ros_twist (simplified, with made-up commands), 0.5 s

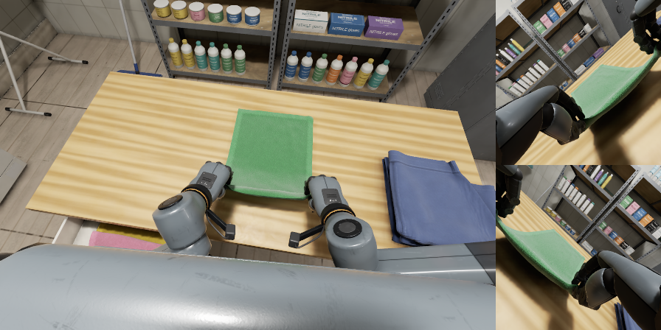R 339 -138 911, 22 -2 -97, 97 7 22, 1, tips 16 42 121, 25 59 125, 6 59 126, -13 52 121. L 350 91 913, 21 -2 -98, -95 21 -21, 0, tips 19 -44 121, 25 -61 125, 6 -59 124, -13 -54 121. Base. Head 5 62. Camera 114 5 1482, 47 4 -88, 9 -100 0

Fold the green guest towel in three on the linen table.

right_twist: {linear: {x: -0.014, y: 0.001, z: -0.008}, angular: {x: 0.00, y: 0.02, z: 0.00}}
right_gripper: {position: 0.000}
right_thumb: {thumb_x: 0.000, thumb_y: 0.000, thumb_z: 0.000}
right_index: {index_x: 0.000, index_y: 0.000, index_z: 0.000}
right_middle: {middle_x: 0.000, middle_y: 0.000, middle_z: 0.000}
right_ring: {ring_x: 0.000, ring_y: 0.000, ring_z: 0.000}
left_twist: {linear: {x: -0.014, y: 0.001, z: -0.006}, angular: {x: 0.00, y: 0.02, z: 0.00}}
left_gripper: {position: 0.000}
left_thumb: {thumb_x: 0.000, thumb_y: 0.000, thumb_z: 0.000}
left_index: {index_x: 0.000, index_y: 0.000, index_z: 0.000}
left_middle: {middle_x: 0.000, middle_y: 0.002, middle_z: -0.001}
left_ring: {ring_x: 0.000, ring_y: 0.003, ring_z: 0.000}
cmd_vel: {linear: {x: 0.000, y: 0.000}, angular: {z: 0.000}}
head: {pan: 0.00, tilt: 0.00}
